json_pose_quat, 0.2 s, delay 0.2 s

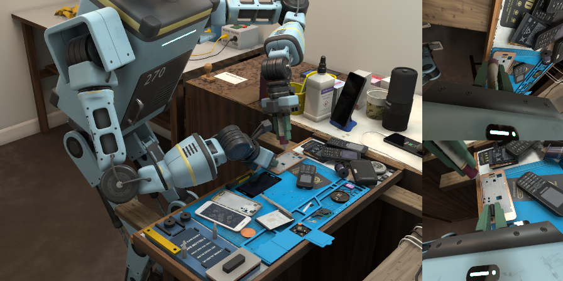R 452 40 784, 21 77 -60, 96 -27 0, 11. L 441 148 817, 30 -25 -92, 90 -24 36, 22. Base. Camera 945 -1145 1535, -45 76 -47, 86 51 0
{"right": {"position": [0.452, 0.040, 0.784], "rotation": [0.270, -0.713, -0.541, -0.355], "gripper": 0.011}, "left": {"position": [0.441, 0.148, 0.817], "rotation": [0.192, 0.788, 0.584, 0.046], "gripper": 0.022}, "base": [0.000, 0.000, 0.000]}

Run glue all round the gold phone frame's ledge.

{"right": {"position": [0.452, 0.040, 0.781], "rotation": [0.268, -0.714, -0.542, -0.351], "gripper": 0.008}, "left": {"position": [0.442, 0.156, 0.815], "rotation": [0.187, 0.787, 0.585, 0.046], "gripper": 0.020}}
